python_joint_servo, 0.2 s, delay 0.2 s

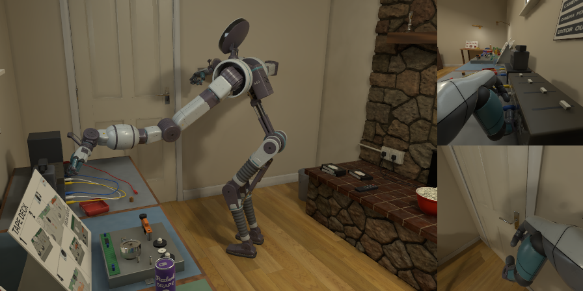R joints 106 96 -73 125 -93 46 -121, 605 -398 1114, 14 56 -82, 96 -26 -1, 14, tips 24 35 133, 26 83 135, 9 55 93. L joints 69 27 49 49 -69 -64 110, 605 1017 819, 22 58 -78, 79 -58 -21, 10, tips 23 -36 133, 26 -80 135, 9 -54 91. Torso joints 438. Base. Camera -671 2229 1446, 36 -89 -28, -93 -38 1
right.servo_j([1.847, 1.682, -1.279, 2.185, -1.620, 0.795, -2.107])
right.gripper.move(0.014)
right.move_thumb(0.024, 0.035, 0.133)
right.move_index(0.026, 0.083, 0.135)
right.move_middle(0.009, 0.055, 0.093)
left.servo_j([1.207, 0.477, 0.850, 0.854, -1.208, -1.117, 1.912])
left.gripper.move(0.010)
left.move_thumb(0.023, -0.036, 0.133)
left.move_index(0.026, -0.080, 0.135)
left.move_middle(0.009, -0.054, 0.091)
torso.move(0.438)
base.move(0.000, 0.000, 0.000)

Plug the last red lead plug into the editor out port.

left.servo_j([1.179, 0.406, 0.880, 1.097, -1.152, -1.183, 1.742])
left.gripper.move(0.013)
left.move_thumb(0.024, -0.034, 0.133)
left.move_index(0.026, -0.082, 0.135)
left.move_middle(0.009, -0.054, 0.093)
